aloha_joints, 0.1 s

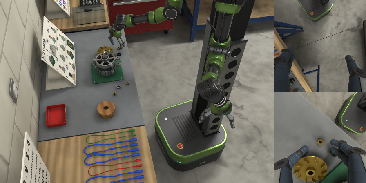R joints 33 -1 75 -23 -41 -142, 405 -461 38, -3 4 -100, -53 85 5, 58, tips 0 -40 145, 12 34 147, -12 34 146. L joints 51 -14 124 -42 -106 -101, 199 480 256, 0 0 -100, -81 59 0, 126, tips 0 75 145, 12 -74 147, -12 -74 147. Torso joints 832. Base. Camera 798 1129 1439, -20 -62 -76, -94 34 -3
[0.897, -0.249, 2.161, -0.731, -1.858, -1.762, 1.00, 0.000, 0.075, 0.145, 0.012, -0.074, 0.147, -0.012, -0.074, 0.147, 0.573, -0.018, 1.301, -0.402, -0.723, -2.472, 0.46, 0.000, -0.040, 0.145, 0.012, 0.034, 0.147, -0.012, 0.034, 0.146, 0.832, 0.000, 0.000, 0.000]

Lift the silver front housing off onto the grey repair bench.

[0.897, -0.248, 2.160, -0.731, -1.858, -1.762, 1.00, 0.000, 0.075, 0.145, 0.012, -0.074, 0.147, -0.012, -0.074, 0.147, 0.510, -0.055, 1.481, -0.407, -0.886, -2.440, 0.46, 0.000, -0.039, 0.145, 0.012, 0.037, 0.146, -0.012, 0.037, 0.146, 0.832, 0.000, 0.000, 0.000]
